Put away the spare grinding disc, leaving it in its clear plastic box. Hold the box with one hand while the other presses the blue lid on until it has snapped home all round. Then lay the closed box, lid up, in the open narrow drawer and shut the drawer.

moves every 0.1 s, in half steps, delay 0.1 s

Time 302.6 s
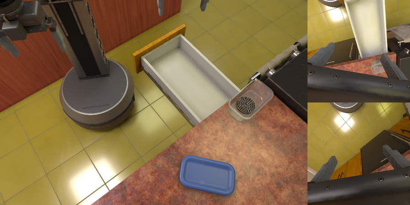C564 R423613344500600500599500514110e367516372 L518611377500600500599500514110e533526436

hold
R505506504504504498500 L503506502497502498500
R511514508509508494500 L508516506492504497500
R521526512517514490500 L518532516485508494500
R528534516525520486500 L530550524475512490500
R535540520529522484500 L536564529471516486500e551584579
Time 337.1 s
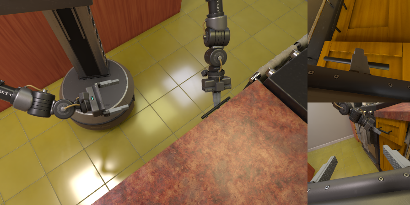C564 R468686352593514535535500407110e347647346 L566715346511569429599500516000e551621440

L509498487
L506500492
L505502494
hold
hold
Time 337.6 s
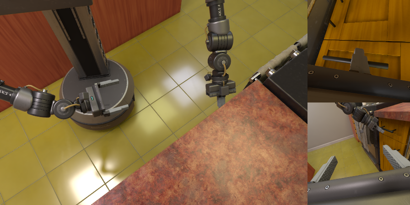C564 R467686352593514535536499407110e347647346 L570715342513569428598500518000e550623436

L494498505
L483498520498500499540
L464492546500500500540
L451484568500500500540
L443472575500500500540
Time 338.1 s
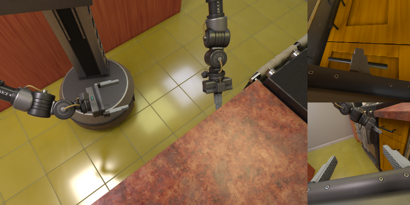C564 R468686352593514535536500407110e347647346 L566714348514568428598500519000e551621439

L446466572500500500540
L459470554500500500540
L473478534499500502540
L487490515499500502540
L496496505500502500540
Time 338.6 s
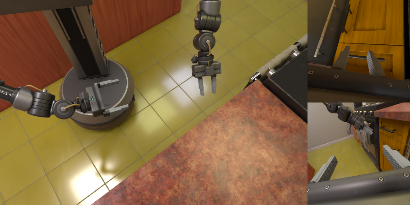C564 R467686352593514535536499407110e347647346 L556707362514568428598500519049e553611451

L500500500500502500540
L500500500500500500539
hold
hold
hold
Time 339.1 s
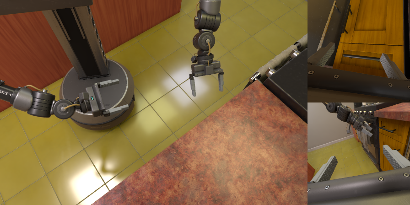C564 R468686352593514535536499407110e347647346 L555707362514568428598500519110e553610451

hold
hold
hold
hold
hold
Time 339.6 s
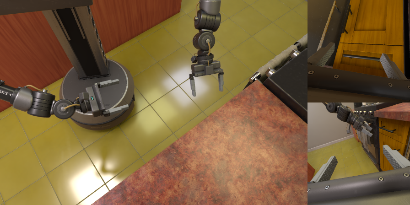C564 R468686352593514535536499407110e347647346 L555707362514568428598500519110e553610451

hold
hold
hold
hold
hold
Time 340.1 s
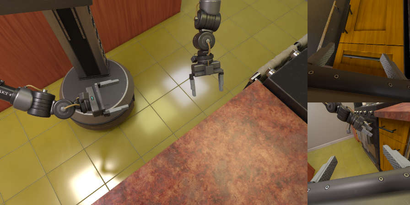C564 R468686352593514535536499407110e347647346 L555707362514568428598500519110e553610451

done
